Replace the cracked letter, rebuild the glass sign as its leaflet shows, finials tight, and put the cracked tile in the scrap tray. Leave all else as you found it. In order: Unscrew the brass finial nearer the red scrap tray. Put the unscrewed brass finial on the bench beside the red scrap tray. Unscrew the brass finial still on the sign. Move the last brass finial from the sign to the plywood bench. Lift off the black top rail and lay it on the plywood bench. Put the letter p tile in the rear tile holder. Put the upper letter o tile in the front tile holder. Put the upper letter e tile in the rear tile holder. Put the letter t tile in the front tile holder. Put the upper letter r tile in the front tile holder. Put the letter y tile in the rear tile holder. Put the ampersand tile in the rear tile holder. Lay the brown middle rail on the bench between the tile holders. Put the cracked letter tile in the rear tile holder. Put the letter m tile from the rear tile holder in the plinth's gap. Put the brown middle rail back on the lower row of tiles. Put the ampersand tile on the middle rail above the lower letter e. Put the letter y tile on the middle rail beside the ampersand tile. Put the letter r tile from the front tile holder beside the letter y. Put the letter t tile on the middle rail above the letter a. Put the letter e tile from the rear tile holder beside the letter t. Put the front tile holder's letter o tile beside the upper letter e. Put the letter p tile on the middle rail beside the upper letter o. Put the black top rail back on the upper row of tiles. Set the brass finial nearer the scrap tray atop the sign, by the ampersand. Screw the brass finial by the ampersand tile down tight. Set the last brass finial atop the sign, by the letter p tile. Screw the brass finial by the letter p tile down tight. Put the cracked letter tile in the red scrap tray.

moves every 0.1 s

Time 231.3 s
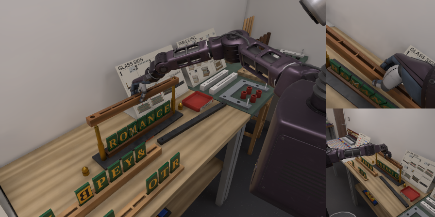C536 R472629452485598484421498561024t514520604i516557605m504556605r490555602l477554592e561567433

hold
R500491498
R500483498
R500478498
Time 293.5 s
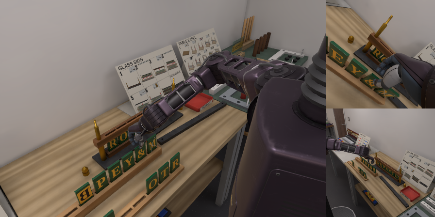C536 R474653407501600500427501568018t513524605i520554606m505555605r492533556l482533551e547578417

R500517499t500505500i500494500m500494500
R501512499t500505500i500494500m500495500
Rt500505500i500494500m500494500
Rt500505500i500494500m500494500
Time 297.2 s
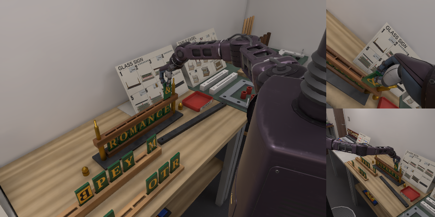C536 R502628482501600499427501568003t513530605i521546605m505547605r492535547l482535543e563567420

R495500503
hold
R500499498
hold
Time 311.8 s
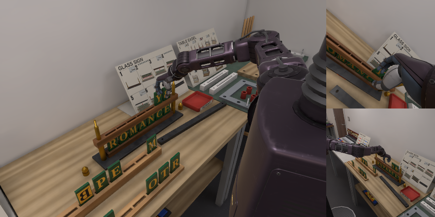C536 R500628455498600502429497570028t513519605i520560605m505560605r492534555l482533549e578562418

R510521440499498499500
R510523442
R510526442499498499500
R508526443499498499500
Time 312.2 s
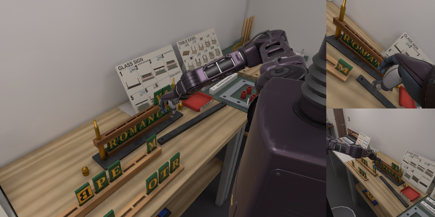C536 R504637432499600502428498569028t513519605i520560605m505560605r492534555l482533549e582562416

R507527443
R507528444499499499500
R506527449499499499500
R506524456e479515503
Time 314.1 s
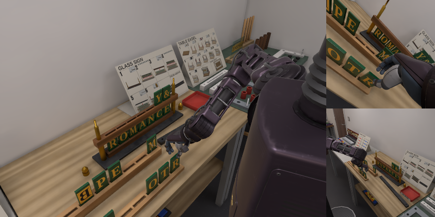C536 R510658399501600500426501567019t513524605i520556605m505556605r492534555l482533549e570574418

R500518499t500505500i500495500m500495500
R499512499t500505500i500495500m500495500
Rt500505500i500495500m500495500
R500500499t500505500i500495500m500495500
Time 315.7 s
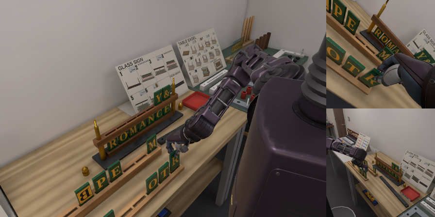C536 R509657400501600500426501567004t513532605i520548605m505548606r492534550l482534545e570574418

R494476519
R491472533r500501498l500500498
R488469543
R487468547
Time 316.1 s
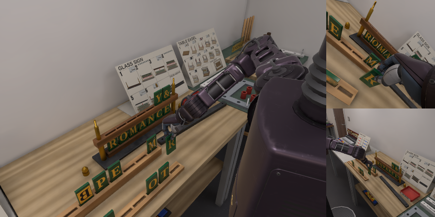C536 R505646414501600499426501567004t513532605i520548606m505548606r492535548l482534543e577567418

R485468550
R484470551r500501499l500501500
R482473552
R480475552501501500500
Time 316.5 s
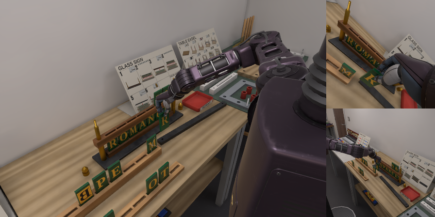C536 R499634436501600499426501567004t513532605i520548606m505548606r492536548l482535543e578563417

R478479552
R475483551
R475488547
R475493541e466502504
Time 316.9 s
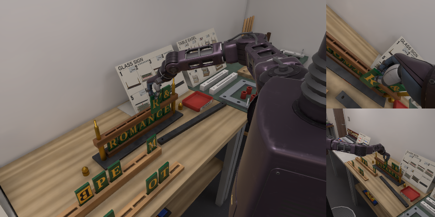C536 R489628456501600499426502567004t513532605i520548606m505548606r492536547l482535543e569565419

R479498531
R484500521
R491502510
R497501503
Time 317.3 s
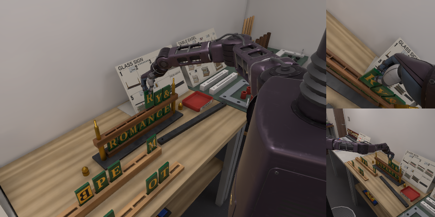C536 R483628464501600499426501567004t513532605i520548606m505548606r492536547l482535543e558566420

hold
hold
hold
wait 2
R501499497
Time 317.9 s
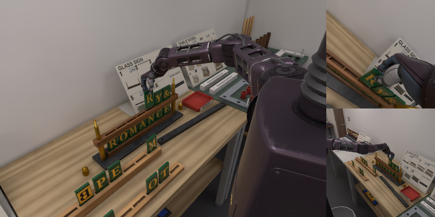C536 R483628464501600500426501567004t513532605i520548606m505548606r492536547l482535543e558566420

hold
hold
hold
R501501499502499501500
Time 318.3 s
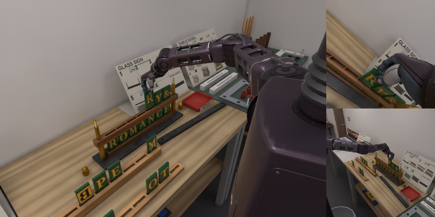C536 R483628464501600500426501567004t513532605i520548606m505548606r492536547l482535543e558566420

R501503499503498502500
R501504498503498503500
R501502497503499503500t500510497i498493498m500494497
R501501498
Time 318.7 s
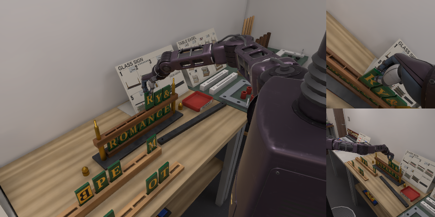C536 R483630464497600504425495566004t513531605i520548606m505547605r492536547l482535543e560566420

hold
R500499498
hold
hold
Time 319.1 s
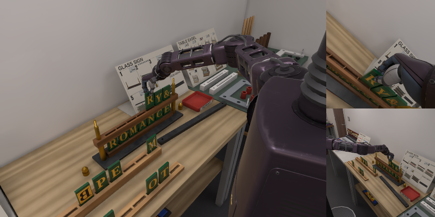C536 R483630464497600504425495566004t512531605i519547606m505547605r492536547l482535543e560566420

R500500499
R501501499499500501500
R501504498
R501506498
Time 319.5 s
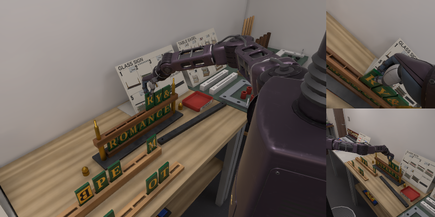C536 R483631464496600503425495566004t512531605i519547606m505547605r492536547l482535543e560567420

R500507498
R501508499
R501511500
R502513500
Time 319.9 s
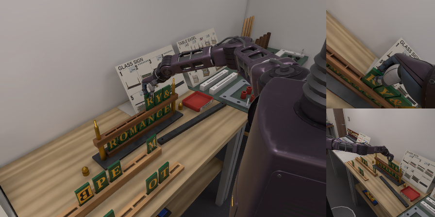C536 R483634464496600504425494566003t513531605i519547606m505547605r492536547l482535543e559568420

hold
hold
hold
R501497500
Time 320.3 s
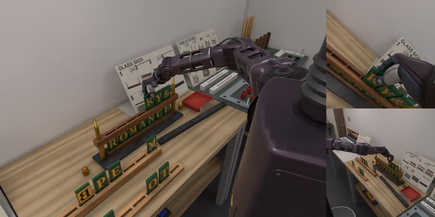C536 R483635464496600503425495566003t513531605i519547606m505547605r492536547l482535543e559568420

R501492500
R501489499
R500488498
hold
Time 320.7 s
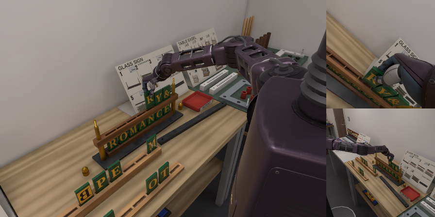C536 R483631464496600503425495566004t513531605i519547606m505547605r492536547l482535543e560567420

R500496498
hold
hold
R501500499497500501500
R501501500495501503500
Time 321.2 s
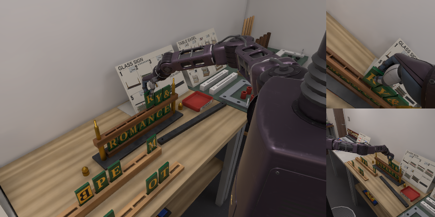C536 R483631464496600502425496566004t513531605i519547606m505547605r492536547l482535543e560567420

R501502500494501505500
R501502500495501505500t500512496i500495498m500496498
R502501500496501504500
R501500500497500502500
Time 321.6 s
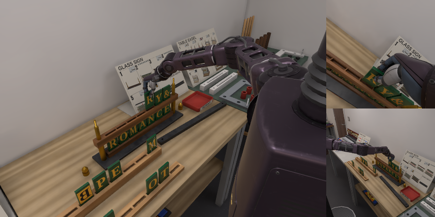C536 R484632465490599495426496567004t513531605i520547605m505547605r492536547l482535543e561568420

R501499499
R500499498500500501500
hold
hold
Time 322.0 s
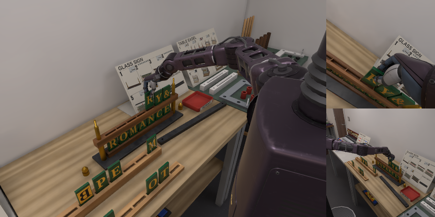C536 R484632465488599493426496567004t513531605i520547605m505548605r492536547l482535543e561568420

hold
R500500498500503499500
R500501498500506498500
R500503498500505499500
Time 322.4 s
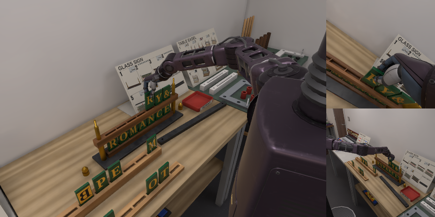C536 R484633465489599494429497570004t513531605i520547605m505548605r492536547l482535543e560568420

R501506498
R501508498
R501508498
R500508499
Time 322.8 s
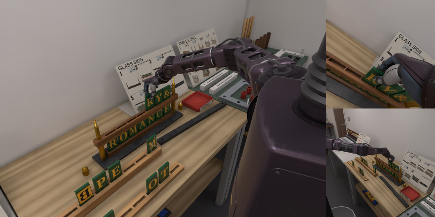C536 R484636465489599494430497572004t513531605i520547605m505548605r492536547l482535543e560569420

R500507498
R500504498
hold
hold
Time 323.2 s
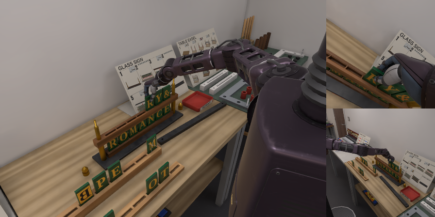C536 R484638465489599494430497572004t513531605i520547605m505548605r492536547l482535543e559570419

Rt500506498i499498499m500497499
Rt500499500i500499500m500499500
Rt500498500i500502500m500502500
Rt500496500i500504500m500504500
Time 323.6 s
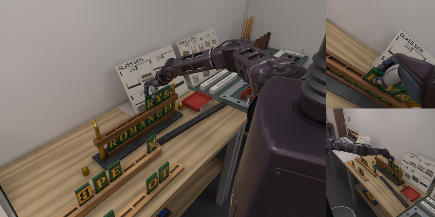C536 R484638465489599494430497572007t513529605i520548605m505549605r492536547l482535543e559570419

Rt500490500i501511500m500511500r500500501l500500501
Rt500489499i500512500m500511500r500499504l500499503
Rt500492499i500508500m500508500r500499503
Rt500497500m500503500r500497504l500498504
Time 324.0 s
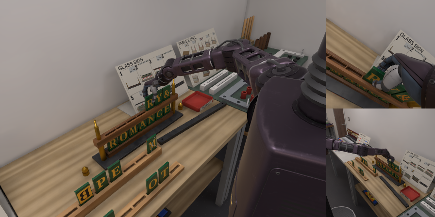C536 R484638465489599494430497572028t512519604i520559605m505560605r492535551l482534546e559570419

Rr500498503l500500503
hold
Rt500501500r500500502l501500501
Rr500501502l501499502
R500493498r500500501l500500501
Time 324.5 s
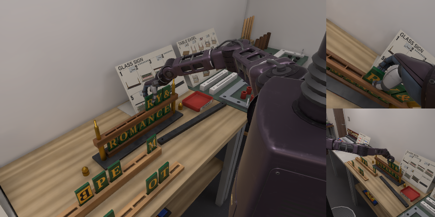C536 R484638465489599494430497572028t512519605i520559605m505560605r492533554l482533549e559570419

R500482498r500500501l500500501
R501475493r500500501
R503476483
R506482469500499499500
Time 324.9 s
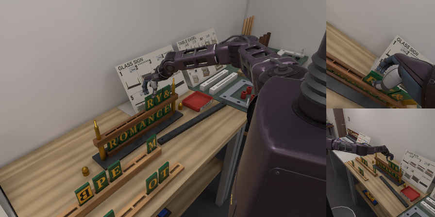C536 R485629461489599494430497572028t512519605i520559605m505560605r492533555l482533550e563567420

R508490455501499498500
R510498446501499498500
R510505442501499498500
R510510442501499497500
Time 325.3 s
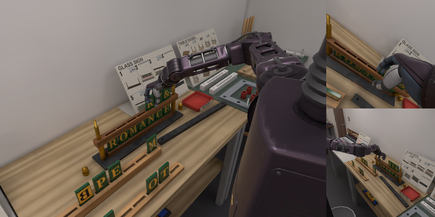C536 R489629439492600496429497571028t512519605i520559605m505560605r492533556l482533550e572564419

R510513443501498497500
R510515443500498497500
R510517444500498497500
R509519444501499497500e488506502
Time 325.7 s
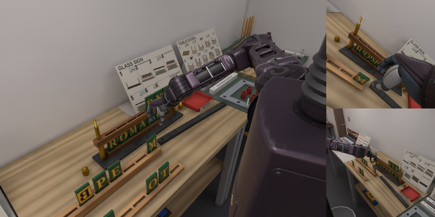C536 R493635417496600498428499569028t512519605i520559605m505560605r492533556l482533550e574566418

R509521445501499497500e484510502
R509522446501499497500
R509526448501499497500
R508527454501499498500
